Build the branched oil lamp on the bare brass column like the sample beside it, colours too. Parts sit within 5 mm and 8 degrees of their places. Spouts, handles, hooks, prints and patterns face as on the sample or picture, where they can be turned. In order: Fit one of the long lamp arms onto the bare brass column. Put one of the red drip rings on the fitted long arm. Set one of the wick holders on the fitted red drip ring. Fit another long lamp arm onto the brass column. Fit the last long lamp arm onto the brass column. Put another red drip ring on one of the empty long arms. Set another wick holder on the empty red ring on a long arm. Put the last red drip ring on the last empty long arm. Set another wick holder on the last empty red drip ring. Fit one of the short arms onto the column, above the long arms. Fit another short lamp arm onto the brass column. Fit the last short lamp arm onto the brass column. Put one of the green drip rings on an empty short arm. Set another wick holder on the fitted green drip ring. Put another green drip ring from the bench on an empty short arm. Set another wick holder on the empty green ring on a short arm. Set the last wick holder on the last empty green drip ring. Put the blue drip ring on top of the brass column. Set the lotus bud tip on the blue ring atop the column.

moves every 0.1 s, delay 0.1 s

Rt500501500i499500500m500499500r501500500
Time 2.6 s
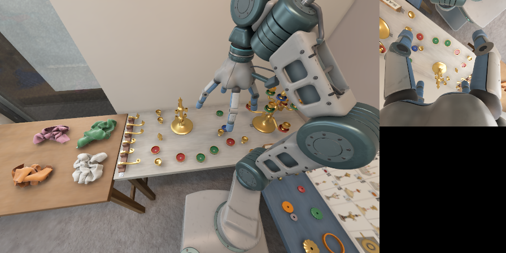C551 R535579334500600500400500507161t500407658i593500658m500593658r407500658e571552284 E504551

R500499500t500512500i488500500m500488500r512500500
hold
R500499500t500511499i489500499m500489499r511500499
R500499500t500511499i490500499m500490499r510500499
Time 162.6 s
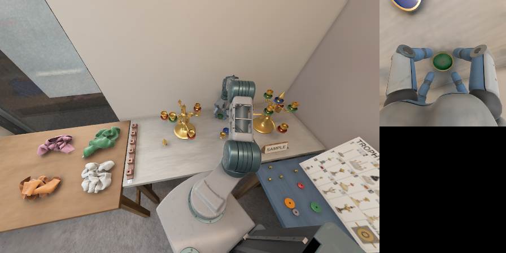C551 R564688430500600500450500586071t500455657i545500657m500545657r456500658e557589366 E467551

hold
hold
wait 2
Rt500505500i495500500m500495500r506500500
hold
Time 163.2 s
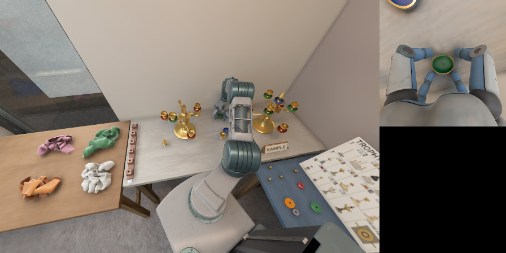C551 R564690430500600500450500586071t500455657i545500657m500545657r456500658e557590367 E467551

Rt500505500m500495500r506500500
Rt500505500i496500500m500495500r506500500
Rt500505500i496500500m500496500r506500500
Rt500505500i496500500m500496500r506500500
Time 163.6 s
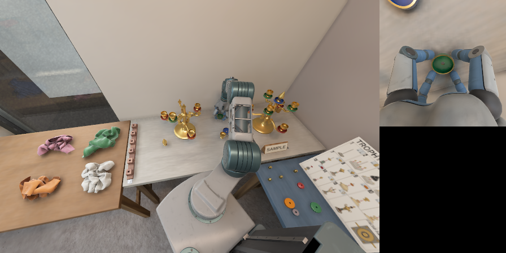C551 R564690430500600500450500586059t500462657i540500657m500539657r463500658e557590367 E467551

Rt500505500i496500500m500496500r506500499
Rt500499500i501500500m500496500r501500499
Rt500502499i496500499m500497499r505500498
Rt500507498i489500497m500490497r513500496
Rt500513496i482500494m500484494r519500493
Rt500513495i481500493m500482493r520500492
R500495500
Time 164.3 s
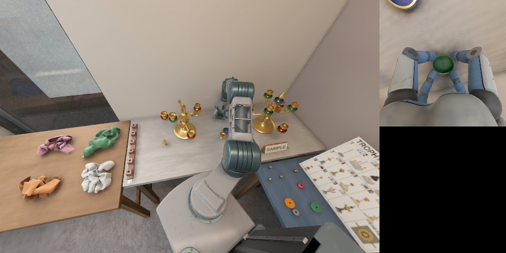C551 R564690430500600500450500586050t500466657i536500657m500535657r468500657e557590367 E467551

R500487500
R496473499500503500500t500511496
R491458498500506500500e496480488
R482447497500508500500e492476486
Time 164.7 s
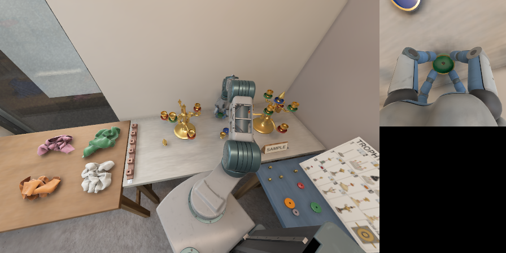C551 R564685430500600500451500587049t500467657i536500657m500534657r468500657e557587365 E467551

R472444496499510500500
R462448495499512500500
R454453493499514500500
R449457492500515500500
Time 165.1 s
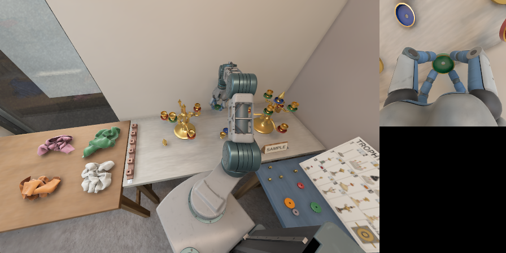C551 R553662428500600500464500593049t500467657i536500657m500534657r468500657e551576359 E467551

R445461492500515500500
R443465492499515500500
R442467492499515500500e473492496
R442469492499514500500e473495497
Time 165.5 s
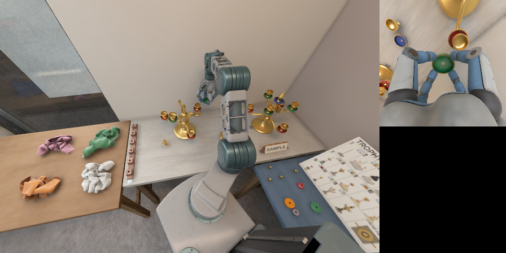C551 R530645425500600500486500599049t500467657i536500657m500534657r468500657e540568354 E467551

R442469491499513500500e470495500
R442472491499513500500e469496502
R443475492499511500500e469498503
R451482493500509500500e473501503
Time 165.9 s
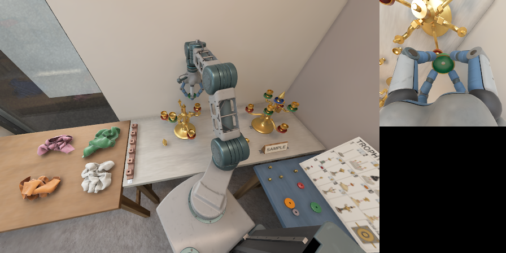C551 R505632421501600499507501600049t500467657i536500657m500534657r468500657e527565353 E467551

R463492495500506500500
R478499496500503500500
R490502499500501500500
R497503500
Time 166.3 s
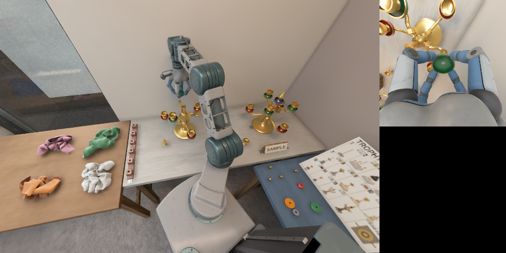C551 R489627419501600499516501599049t500467657i536500657m500534657r468500657e518566354 E467551

hold
hold
hold
hold
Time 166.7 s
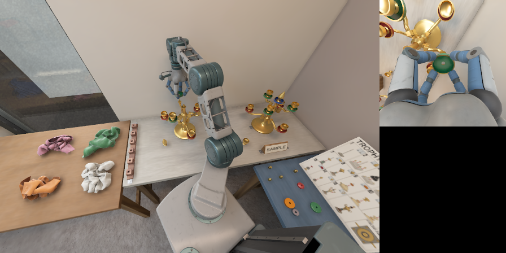C551 R488628419501600499517501599049t500467657i536500657m500534657r468500657e517566354 E467551

hold
R500509499
R500518499
R500520499
R500516500500500501500
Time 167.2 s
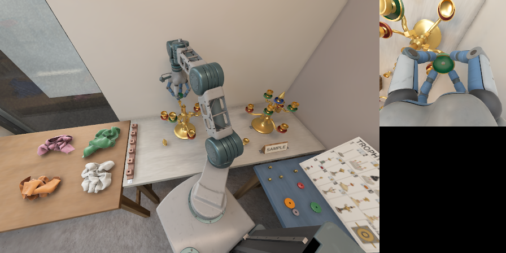C551 R488632419501600499517501599049t500467657i536500657m500534657r468500657e518566354 E467551

R500513500
R501512499
R500511499
R500509499
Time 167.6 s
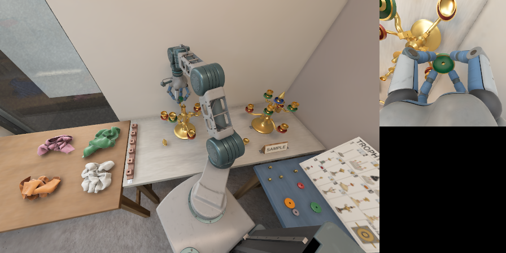C551 R488639419500600499517501599049t500467657i536500657m500534657r468500657e519567355 E467551

R500505500
Ri482499493r519499493
hold
hold
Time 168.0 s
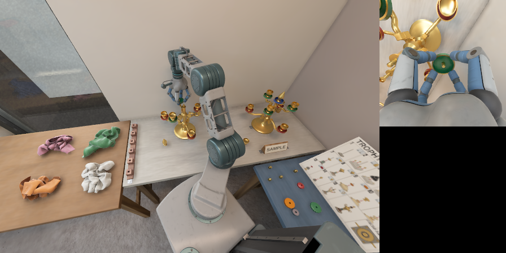C551 R488641419500600499517501599049t500467657i535500657m500534657r468500657e519567355 E467551

Rt500506498i491499497m500491497r510499497
Rt500501500i501500500m500501500r501500500
Rt500498500i502500500m500502500r498500500
Rt500496500i504500500m500504500r496500500
Rt500491500i509500500m500509500r489500500
Rt500491500r489500499
Rt500494500i504500500m500505500r493500499
